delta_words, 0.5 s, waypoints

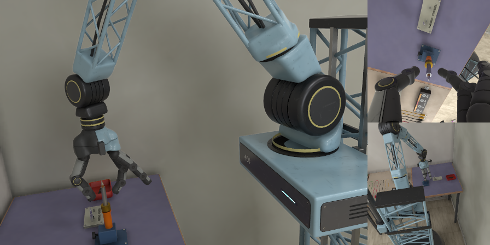R -249 427 855, 0 100 0, 89 0 46, 44, tips 0 -35 176, 30 116 163, 0 33 178, -30 116 164. Camera 591, -2 29 96, 100 7 0

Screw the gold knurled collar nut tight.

R right 18 up 96 away 4 tipnear 2 tipleft 8 open 5t500497500i500508494m500501500r500508493
